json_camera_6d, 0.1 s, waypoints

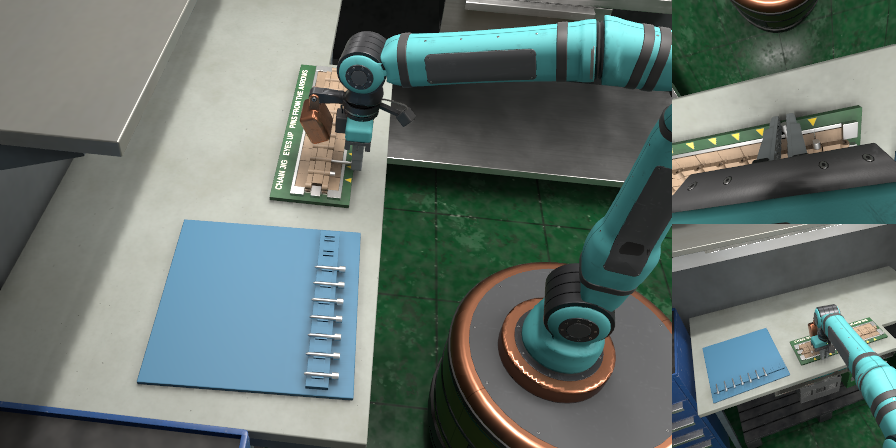R 41 -123 1301, -4 68 73, -10 73 -68, 9. Camera 896, 5 -68 -73
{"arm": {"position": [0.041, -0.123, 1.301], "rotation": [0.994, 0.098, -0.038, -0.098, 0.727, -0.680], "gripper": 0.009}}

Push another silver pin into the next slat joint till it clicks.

{"arm": {"position": [0.015, -0.126, 1.302], "rotation": [0.994, 0.105, -0.032, -0.098, 0.727, -0.680], "gripper": 0.000}}
